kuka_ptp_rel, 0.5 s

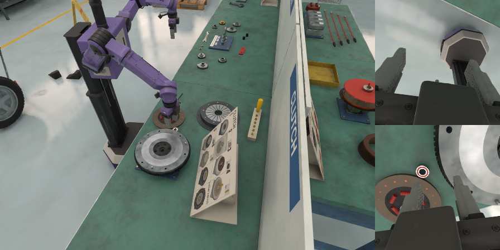R joints 145 31 -8 91 -9 -60 33, 505 -452 113, 0 0 -100, -44 -90 0, 48. L joints 170 79 22 120 -36 -116 72, 401 366 211, 0 0 -100, 0 -100 0, 94. Torso joints 760. Base. Camera 688 -1233 927, -9 68 -73, 99 10 -2

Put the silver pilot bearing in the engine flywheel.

R: PTP_REL {A1 -3.06, A2 -5.96, A3 -0.72, A4 1.36, A5 6.35, A6 4.39, A7 18.32}
L: PTP_REL {A1 0.05, A2 -0.01, A3 0.00, A4 0.08, A5 0.03, A6 -0.02, A7 0.09}
